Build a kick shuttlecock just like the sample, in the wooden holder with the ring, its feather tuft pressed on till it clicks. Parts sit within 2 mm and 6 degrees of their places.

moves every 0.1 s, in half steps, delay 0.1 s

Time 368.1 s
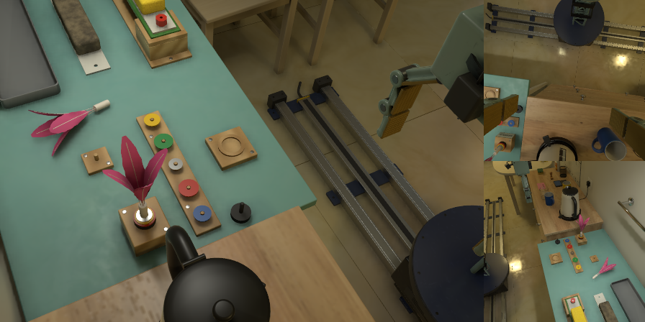C554 R569627342500600500546500411176e632446368

hold
B500497500
B500488500
B500475500
B500463500
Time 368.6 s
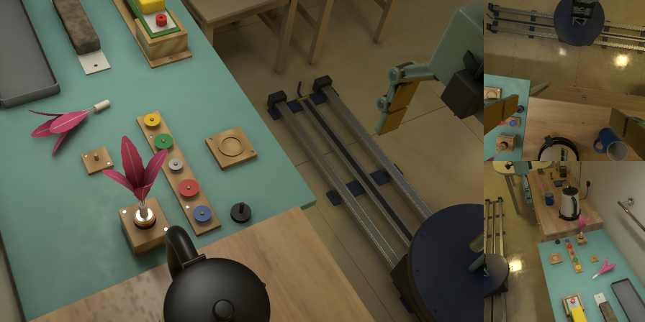C554 R568627345500600501546501411176e631446369

B500453500
B500445501
B500440501
B500438500
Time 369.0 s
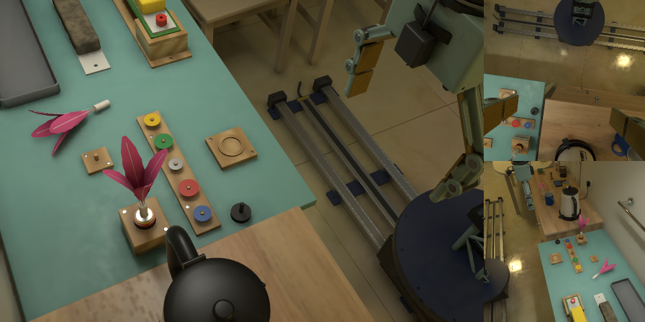C554 R559627363500600500546500411176e623446385

B500439500
B500442501
B500447501
B500455500
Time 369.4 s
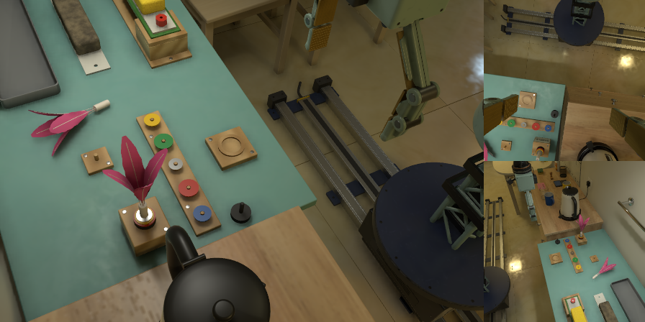C554 R547627385500600500547500412176e611446408

B500465500
B500477500
B500489500
hold
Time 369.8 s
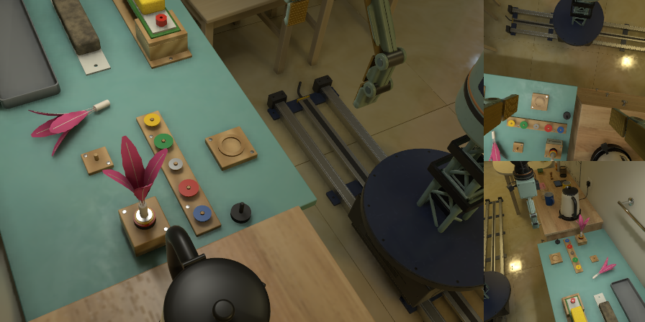C554 R541627397500600499547499411176e603446422

hold
hold
hold
hold
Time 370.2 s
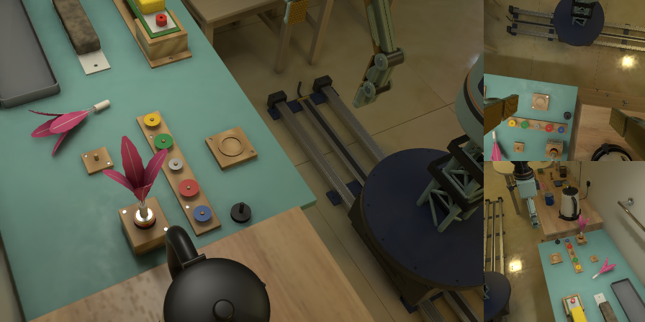C554 R541627397500600500547500412176e603446422

R485522487500504500460
R468546473500510500460
R451572458500526500460
R448578453500542500500
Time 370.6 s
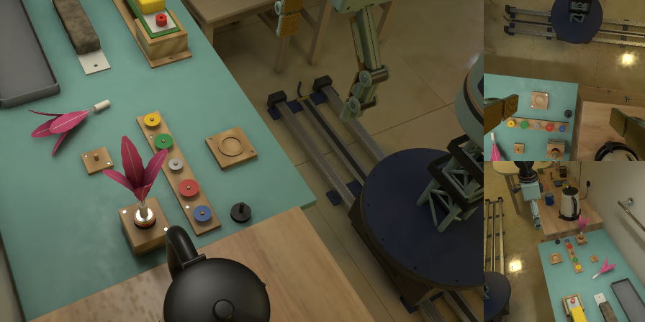C554 R536634393501600500542500409173e598449420

R445586450497558503460
R445590453499566504460
R450590457499570504460
R453590457499570504460
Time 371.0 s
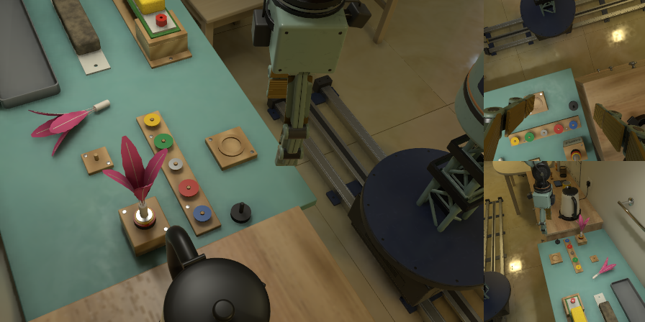C554 R525652383502600501500501400117e580464409

R456594462498570506460
R459598465498566506460
R468598473496554505500
R477588480496542505500
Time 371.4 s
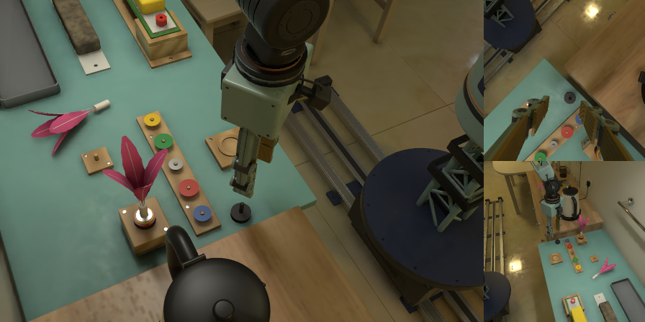C554 R516672376502600501453502412060e566480399

R488566490496526505500
R492544493497512503500
R498520499
R500508500
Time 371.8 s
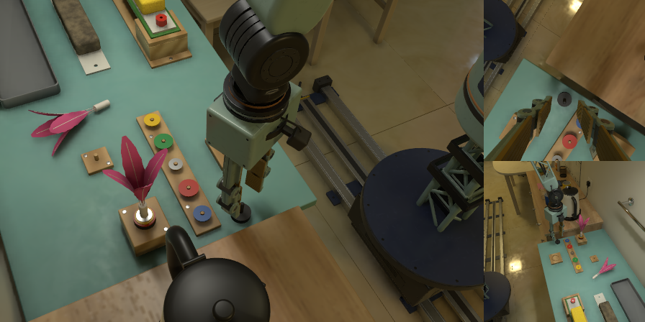C554 R514685373501600500439501421056e557492394

hold
hold
R501522498500508500500
R501544498500516500500
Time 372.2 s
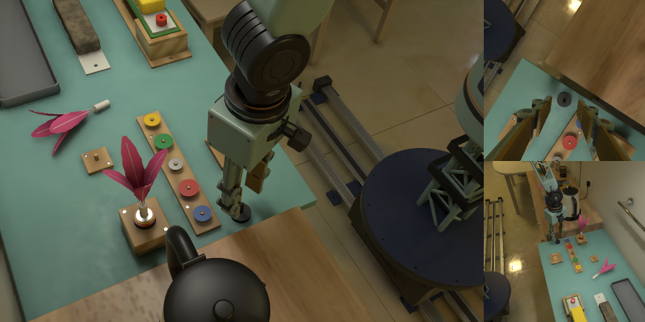C554 R514685373500600500439500421056e557492394

R501552498500514500500
R500540500
R500526500
R500520500
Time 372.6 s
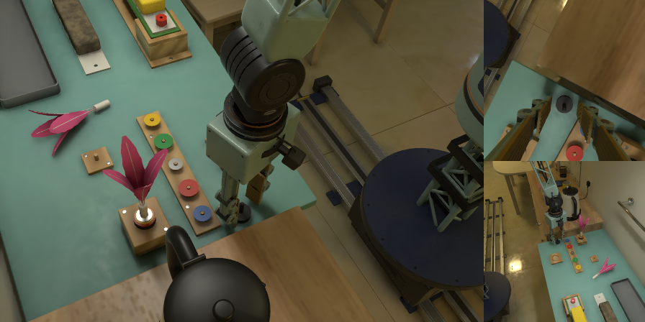C554 R514695373501600500433500426056e552499392

hold
R500504500
hold
hold
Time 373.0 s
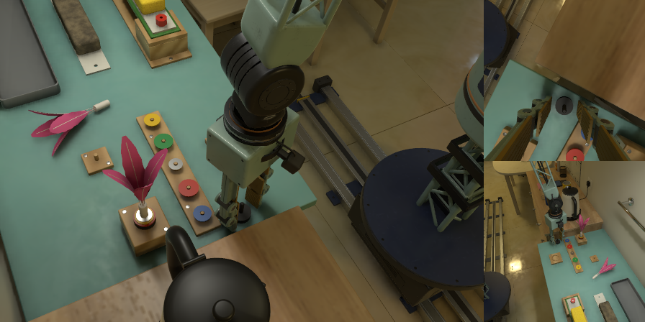C554 R514697373500600500433500426056e551501391

hold
R500500500500500500478
hold
hold
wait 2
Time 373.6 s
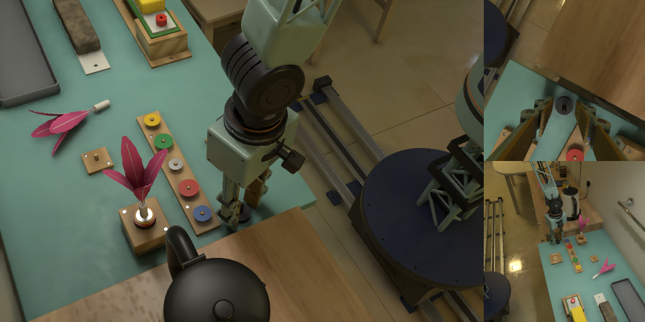C554 R514697373500600500433500426041e551501392

hold
R500496500
R500478503
R499458510
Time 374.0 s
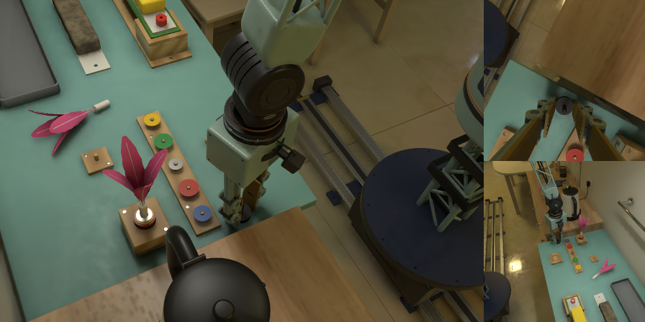C554 R514696373500600500433500426037e551501392

R495454543
R489464580
R485482606
R486492612
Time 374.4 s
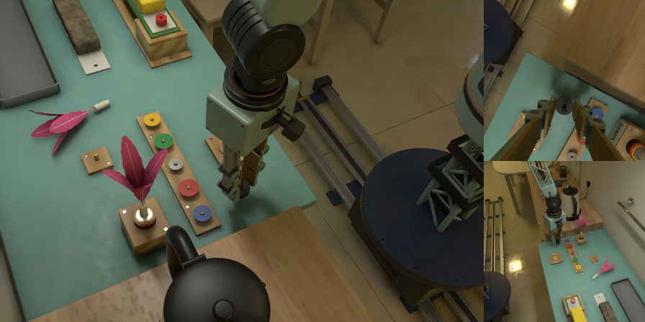C554 R513688385500600499433499426037e553494399

R484504608
R486508599
R490512576
R495514549
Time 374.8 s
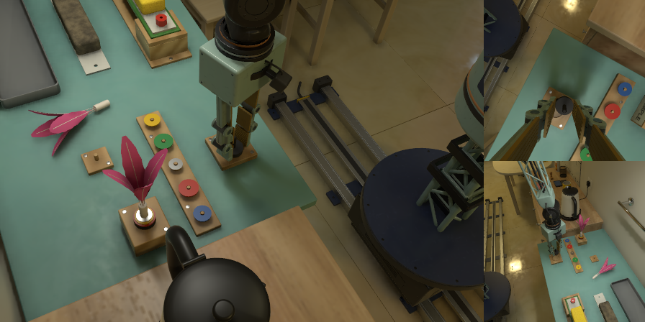C554 R510688406500600498433499426037e548492416

R498512524
R499504507504500501500
hold
hold
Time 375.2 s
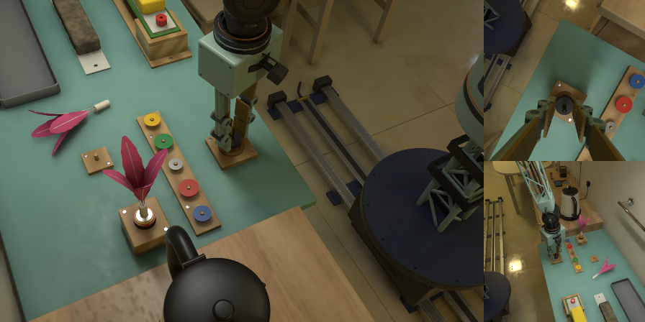C554 R509690411500600500433500426037e546494421

hold
hold
R500506500
R500510500
R500512500
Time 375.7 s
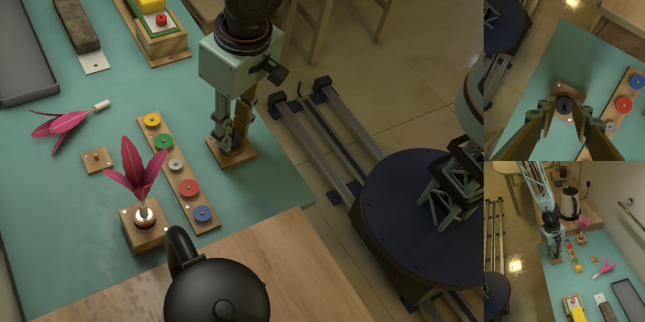C554 R510690411500600500433500426037e546494420

R500510500
R500510500
R500510500
hold
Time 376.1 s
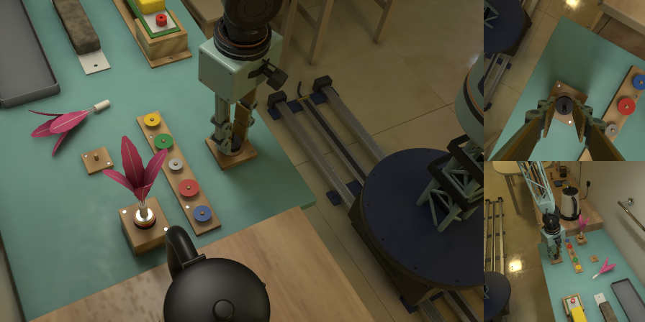C554 R510693411500600500433500426037e545496419

hold
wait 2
R500502500500500500510
hold
hold
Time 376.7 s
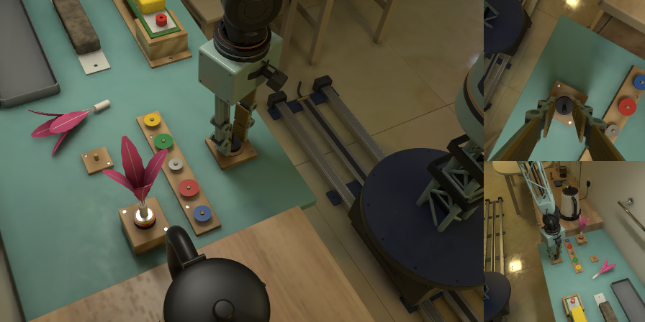C554 R509693411500600500433500426037e545496419

hold
hold
hold
R500484500500502500503
R500458500500506500500
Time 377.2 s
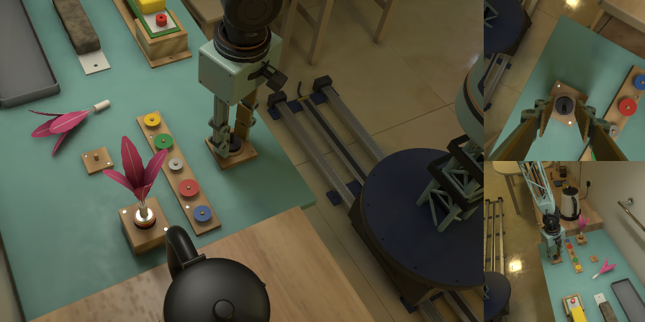C554 R510693411500600500433500426050e545496419

R490440487500520500500
R472440462500542500500
R459458444501560498500
R454478434500566497500
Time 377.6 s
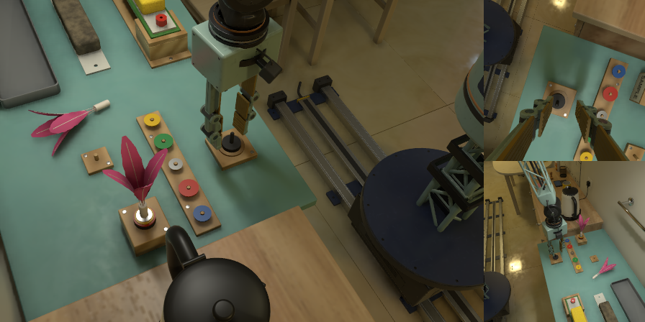C554 R506682406500600500418500442050e550489419

R452496433500568500500
R452508433499568502500
R454520434499564502500
R456540441499558502500
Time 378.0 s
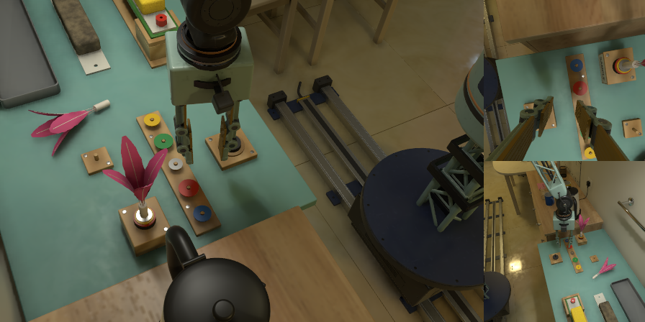C554 R496681392501600501401501488050e550492411

R467552453497542503500
R481550473497520503500
R491538489
R495528496
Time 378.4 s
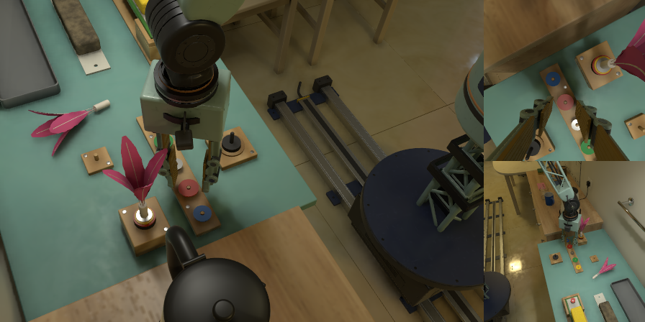C554 R490690384501600501401501514050e545503404

R501516498
hold
hold
hold
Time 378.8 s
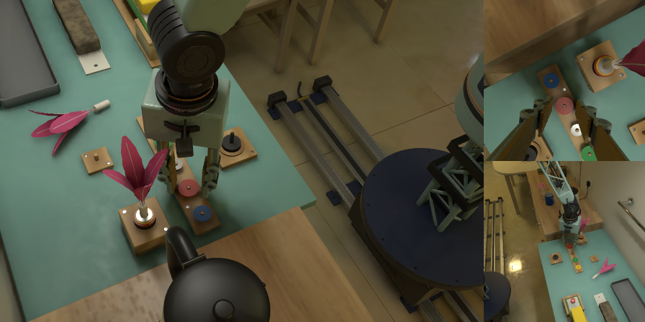C554 R490693383500600500401500513050e543506403

R500500500499500502483
hold
R500500500500500500500
hold
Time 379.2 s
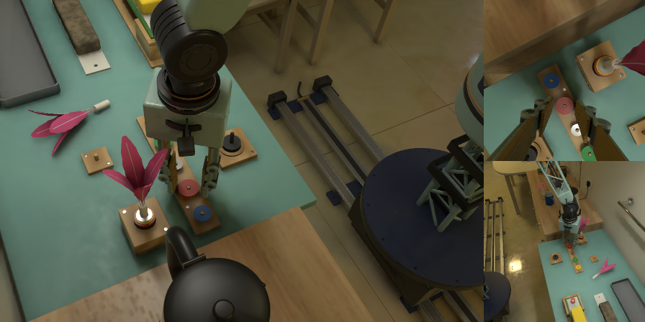C554 R490693383500600500401500513042e543505403

hold
hold
R500496500
R500478500
R502456504
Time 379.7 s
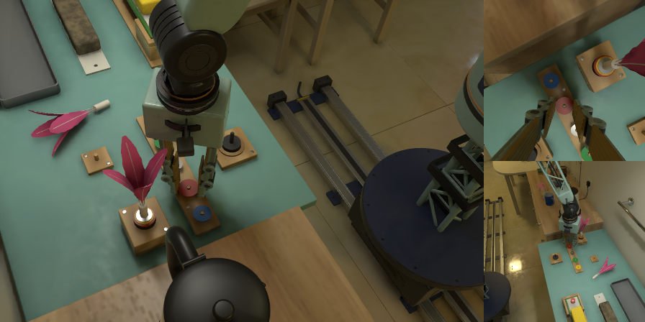C554 R490693383500600500401500513037e544505403

R516438524
R532438546
R551458570
R562484585
